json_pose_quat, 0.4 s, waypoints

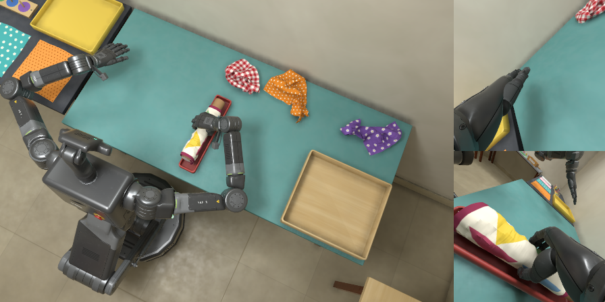R 460 -238 50, 0 13 -99, -1 99 13, 49, tips 17 12 125, 20 77 125, 4 76 126, -12 75 122, -28 73 109. L 540 236 132, 9 -1 -100, -98 17 -9, 29, tips 56 -104 75, 27 -143 97, 4 -153 102, -17 -145 97, -40 -123 85. Base. Camera -3 -558 1626, 26 11 -96, 42 -91 1
{"right": {"position": [0.460, -0.238, 0.050], "rotation": [0.000, 0.005, -0.998, -0.064], "gripper": 0.049, "thumb": [0.017, 0.012, 0.125], "index": [0.020, 0.077, 0.125], "middle": [0.004, 0.076, 0.126], "ring": [-0.012, 0.075, 0.122], "little": [-0.028, 0.073, 0.109]}, "left": {"position": [0.540, 0.236, 0.132], "rotation": [0.031, -0.642, 0.765, -0.032], "gripper": 0.029, "thumb": [0.056, -0.104, 0.075], "index": [0.027, -0.143, 0.097], "middle": [0.004, -0.153, 0.102], "ring": [-0.017, -0.145, 0.097], "little": [-0.040, -0.123, 0.085]}, "base": [0.000, 0.000, 0.000]}

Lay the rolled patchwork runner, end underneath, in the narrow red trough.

{"right": {"position": [0.460, -0.243, 0.046], "rotation": [0.000, 0.007, -1.000, -0.028], "gripper": 0.035, "thumb": [0.016, 0.034, 0.121], "index": [0.020, 0.068, 0.124], "middle": [0.004, 0.070, 0.125], "ring": [-0.012, 0.072, 0.121], "little": [-0.028, 0.072, 0.109]}, "left": {"position": [0.540, 0.237, 0.132], "little": [-0.039, -0.122, 0.085]}}
